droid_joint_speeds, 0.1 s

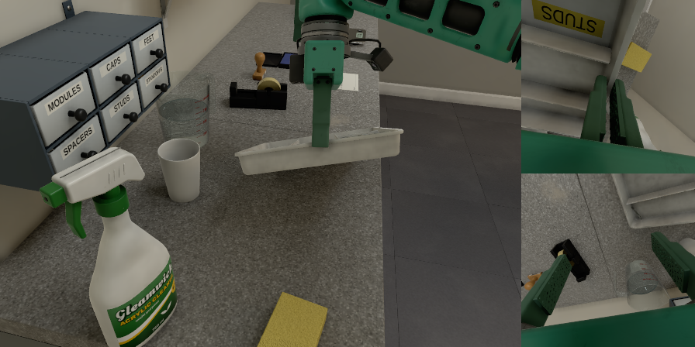R joints -7 -22 66 65 127 139 135, 442 -178 1133, 0 0 -100, 0 100 0, 104. L joints -30 -16 50 61 96 150 146, 371 121 1051, -11 46 -88, -5 88 47, 7. Torso joints 552. Camera 353 587 1351, 17 -78 -60, -97 -23 2

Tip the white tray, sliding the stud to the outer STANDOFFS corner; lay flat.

[0.00, 0.01, -0.01, 0.00, 0.00, 0.00, 0.00, 0.00, 0.38, -0.29, -0.70, 0.91, 1.26, -1.34, 0.67, 1.00, 0.001]
